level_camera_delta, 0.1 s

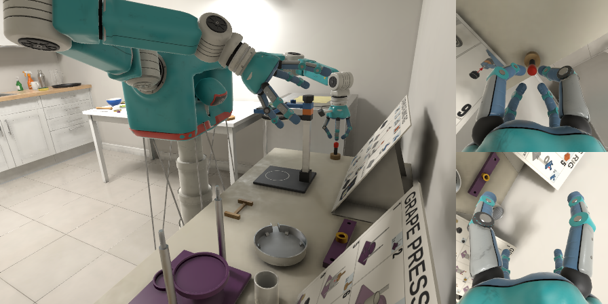R 139 101 566, 80 59 -11, 49 -75 -44, 126, tips 0 -73 123, 73 0 123, 0 73 123, -73 0 123. L 413 345 1077, 0 100 -1, -94 0 33, 32, tips 0 23 123, 23 0 123, 0 -23 123, -23 0 123. Base. Camera 441, -2 34 94, 100 6 0

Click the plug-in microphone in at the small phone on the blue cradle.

R500500500t500500500i499500500m500499500r500500500 L501519501501501500501t500500500i501500500m500499500r500500500 B500500500
